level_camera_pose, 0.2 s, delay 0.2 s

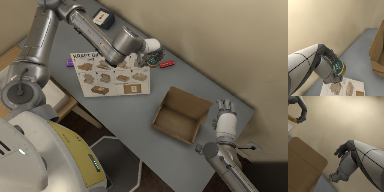R 297 704 192, 16 82 55, 22 -57 79, 69, tips 12 8 134, 25 93 136, 6 94 135, -11 94 131. L 32 687 436, 0 100 0, -83 0 -56, 51, tips 13 -15 134, 25 -82 136, 6 -82 136, -11 -76 131. Base. Camera 1026, -1 93 35, 100 2 0
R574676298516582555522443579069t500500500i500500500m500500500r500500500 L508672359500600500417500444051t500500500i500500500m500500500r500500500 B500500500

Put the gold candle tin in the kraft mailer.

R574676298516582555522442579069 L519675328500600500417500444036t500486498i499508499m500505499
